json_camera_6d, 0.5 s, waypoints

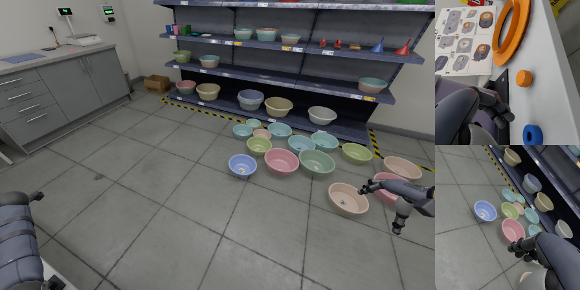R 451 179 497, 0 76 65, -11 -64 76, 96, tips 15 -12 123, 21 106 124, 4 106 125, -13 107 122, -28 104 102. L -719 352 557, -8 98 17, 100 7 7, 44, tips 14 -17 124, 24 -77 125, 6 -76 125, -10 -42 59, -22 -41 53. Base. Camera 675, 0 -76 -65
{"right": {"position": [0.451, 0.179, 0.497], "rotation": [-0.994, 0.068, -0.080, -0.106, -0.643, 0.758], "gripper": 0.096, "thumb": [0.015, -0.012, 0.123], "index": [0.021, 0.106, 0.124], "middle": [0.004, 0.106, 0.125], "ring": [-0.013, 0.107, 0.122], "little": [-0.028, 0.104, 0.102]}, "left": {"position": [-0.719, 0.352, 0.557], "rotation": [-0.056, -0.178, 0.982, 0.995, 0.067, 0.069], "gripper": 0.044, "thumb": [0.014, -0.017, 0.124], "index": [0.024, -0.077, 0.125], "middle": [0.006, -0.076, 0.125], "ring": [-0.010, -0.042, 0.059], "little": [-0.022, -0.041, 0.053]}, "base": [0.000, 0.000, 0.000]}

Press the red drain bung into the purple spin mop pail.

{"right": {"position": [0.451, 0.179, 0.497], "rotation": [-0.994, 0.068, -0.081, -0.106, -0.644, 0.758], "gripper": 0.096, "thumb": [0.015, -0.012, 0.123], "index": [0.021, 0.106, 0.124], "middle": [0.004, 0.106, 0.125], "ring": [-0.013, 0.107, 0.122], "little": [-0.028, 0.104, 0.102]}, "left": {"position": [-0.637, 0.295, 0.541], "rotation": [0.243, -0.297, 0.924, 0.955, 0.238, -0.175], "gripper": 0.047, "thumb": [0.015, -0.016, 0.124], "index": [0.024, -0.079, 0.125], "middle": [0.006, -0.078, 0.125], "ring": [-0.010, -0.042, 0.064], "little": [-0.021, -0.039, 0.059]}, "base": [0.000, 0.000, -0.001]}
